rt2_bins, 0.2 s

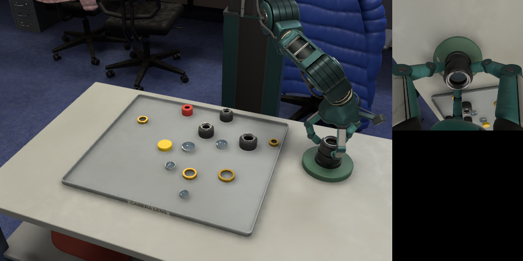R 464 337 65, 1 0 -100, 73 -68 1, 55, tips 0 -36 142, 31 18 141, -31 18 141. Base. Camera 1368 308 755, -75 -28 -60, -34 94 -1

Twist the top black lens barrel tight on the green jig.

0 128 128 128 129 129 130 169 128 128 128 128 128 128 130 127 126 128 128 128
